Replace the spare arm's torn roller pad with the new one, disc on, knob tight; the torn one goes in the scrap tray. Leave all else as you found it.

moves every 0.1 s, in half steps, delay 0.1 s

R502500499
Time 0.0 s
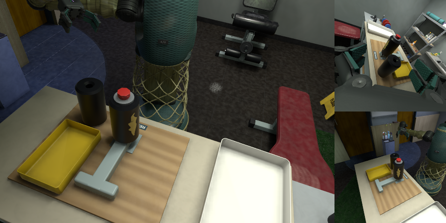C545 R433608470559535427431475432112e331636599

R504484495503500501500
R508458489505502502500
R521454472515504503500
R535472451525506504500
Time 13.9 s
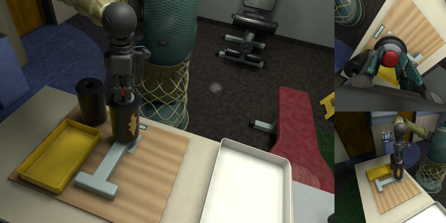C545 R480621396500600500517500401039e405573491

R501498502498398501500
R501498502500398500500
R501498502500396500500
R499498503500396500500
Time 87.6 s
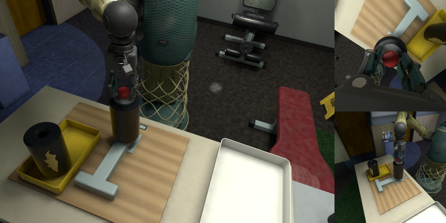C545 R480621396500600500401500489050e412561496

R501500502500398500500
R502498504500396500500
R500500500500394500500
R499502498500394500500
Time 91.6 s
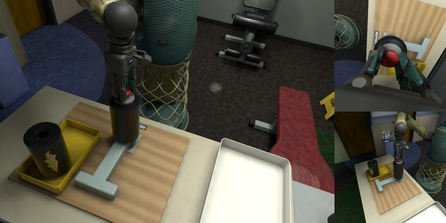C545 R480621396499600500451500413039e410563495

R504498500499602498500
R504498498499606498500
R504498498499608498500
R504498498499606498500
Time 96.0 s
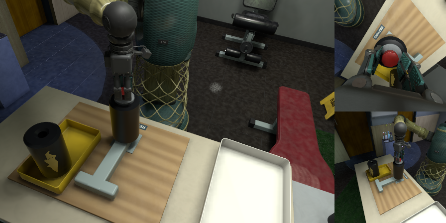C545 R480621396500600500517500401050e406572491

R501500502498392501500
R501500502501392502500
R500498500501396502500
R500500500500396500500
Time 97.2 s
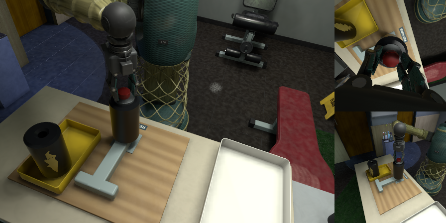C545 R479622396501600500588499548050e402585486

hold
hold
hold
hold
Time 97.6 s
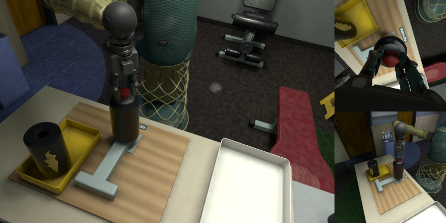C545 R480621396500600500588500548039e402585486

hold
R500500500500544500500
R500500500500586500500e505474509
R500500500502604499500e512448518
R501500502502604499500
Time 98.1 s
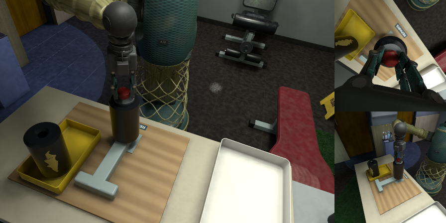C545 R480621396500600500600500509039e403582487

R501500502500604500500
R501500502500606500500
R501500502500608500500
R501500502500608500500
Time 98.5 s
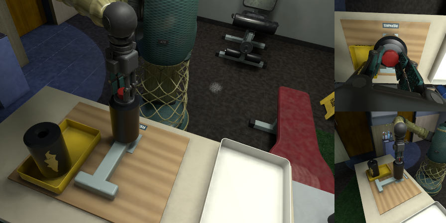C545 R480622396500600500576500436039e405574490

R501500502500608500500e513466516
R504500503499608498500
R504498503499608498500
R503498501499610498500
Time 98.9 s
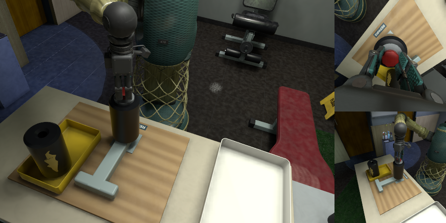C545 R479622396500600500506500400039e408567493

R503498501500602500500e511480508
R503498501500596500500
R503498501500596500500
R504498500500600500500
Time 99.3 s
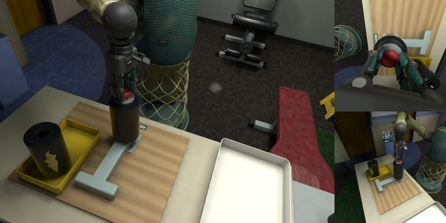C545 R479622396500600500436500423039e410562495

R504498500499606498500
R504498500499608498500
R504498500500608500500
R504498500499608498500
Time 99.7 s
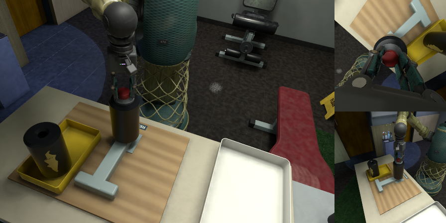C545 R479622396500600500400500491039e415556498

R504498500499608498500
R504498498499608498500
R504498498499610498500e541464516
R504498498499608498500
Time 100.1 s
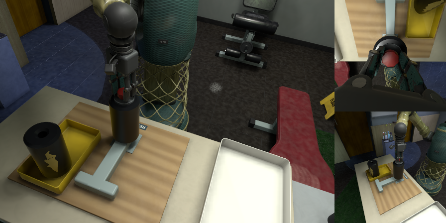C545 R480622396500600501425499566039e422549501

R504498498499608498500
R504498498500608500500
R504498498500610500500
R504498498500608500500e558466518
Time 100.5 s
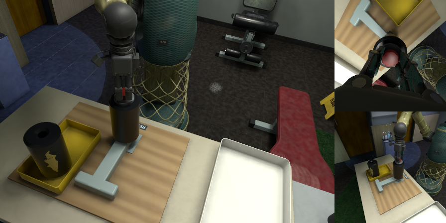C545 R479622396500600501497499600039e431542504

R504498498500606500500
R504498500500608500500
R504498500500590500510
R504498500501546502500
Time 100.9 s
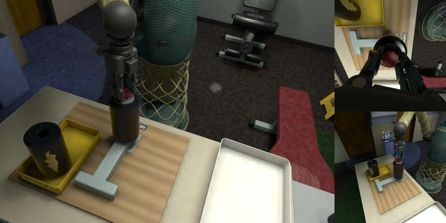C545 R479622396501600500569500572039e443536508

hold
R500500500500500500500
hold
hold
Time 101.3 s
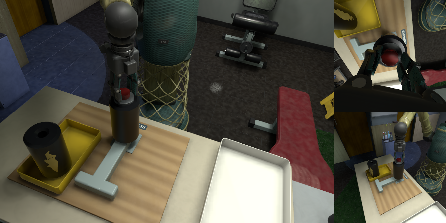C545 R480622396500600500577500564049e447534508

hold
hold
hold
R500500500500458500500
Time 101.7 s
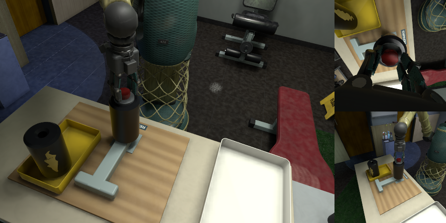C545 R480622396500600500577500564049e446534508

R500500500500414500500
R498502501500400500500e407546476
R498502501500402500500e399558471
R497500499500402500500
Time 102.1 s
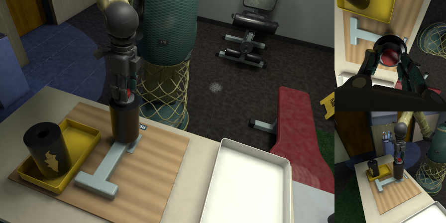C545 R480622396500600500528500596049e435539505

R502498499500398500500
R505498502500396500500
R501500502500398500500
R497502499500400500500
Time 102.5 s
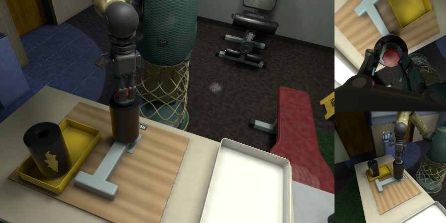C545 R480622396500600500454500589049e423549501

R500500500500398500500
R503500501500398500500
R501500502500396500500
R500502500500396500500
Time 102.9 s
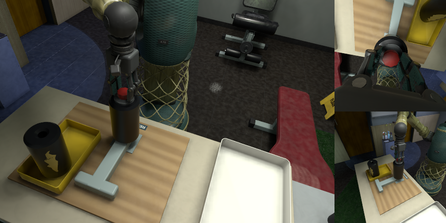C545 R480622396500600500405500532049e416556498

R500500500500398500500
R503500501500404500500
R501500502500406500500e490514494
R500500500500406500500
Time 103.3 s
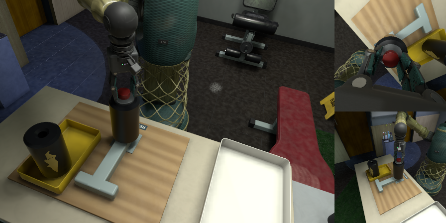C545 R480622396500600500409500459049e411563495

R501498502500402500500
R501502502500400500500
R500502500500398500500
R500500500500424500500
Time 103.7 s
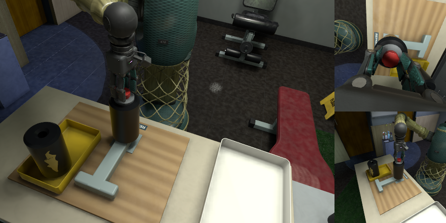C545 R480622396500600500460500408049e408567493

R500500500500464500500
R501498502
R501498502500500500480
hold
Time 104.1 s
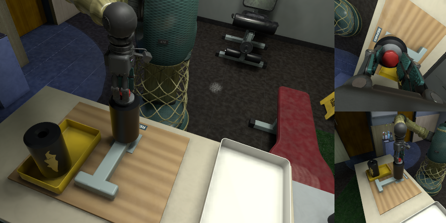C545 R480622396500600500485500401049e406570492

hold
hold
hold
hold
hold
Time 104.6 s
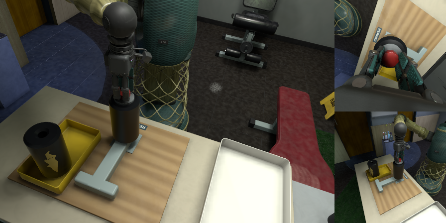C545 R480622396500600500484500401039e406570492

hold
R500500500500546500500
R500500500500590500500
R502500499500608500500
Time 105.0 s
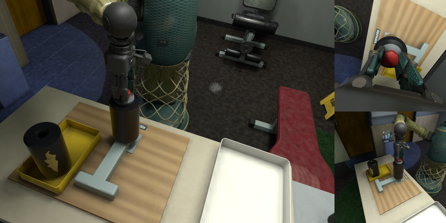C545 R480622396500600500462500407039e407569493

R502500499500610500500
R502500499500610500500e524464514
R502500499500610500500
R502500499500610500500
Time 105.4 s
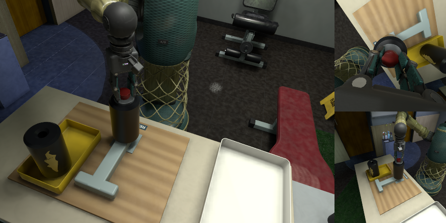C545 R480622396500600500407500464039e411562495

R502500499502610499500
R502500499502608499500
R502500499499604498500
R502500499499580498500
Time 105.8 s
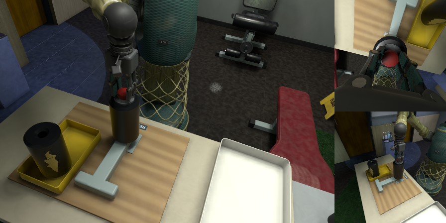C545 R479622396500600501410500543039e416555498

R502498499499554498500
R502498499499540498500
R502498499500536500500
R502498499500536500500
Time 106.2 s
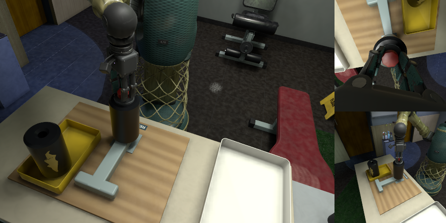C545 R479622396500600501435499576039e420551500

R502498499500538500500
R502498499500538500500e517482506
R502498499500536500500
R502498499498524501500
